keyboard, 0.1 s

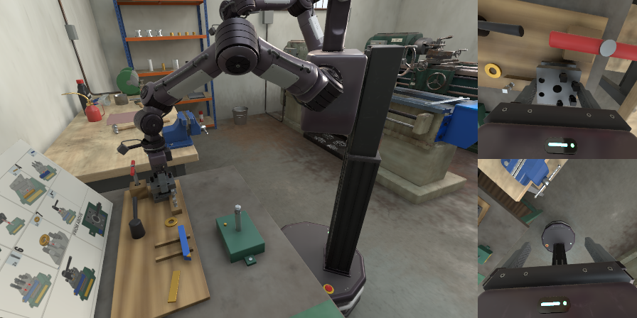R -30 123 1052, 0 100 0, 34 0 94, 110. L -269 421 645, 0 100 0, -41 0 91, 76. Base. Camera 481, -2 47 88, 100 3 0

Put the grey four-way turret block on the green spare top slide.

R> a1 L> r13 s1 x10
